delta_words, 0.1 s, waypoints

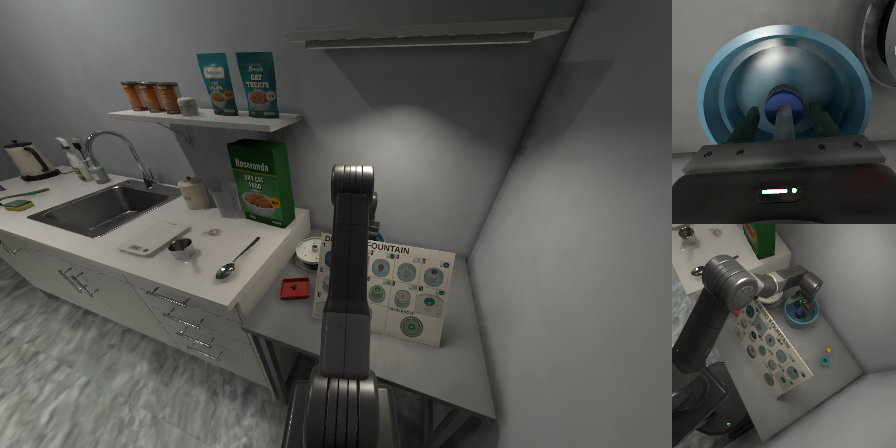R 128 652 786, 0 100 0, -95 0 32, 70. Base. Camera 720, 0 57 82, 100 0 0

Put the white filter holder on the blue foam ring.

R up 1 tipaway 0 B500499501
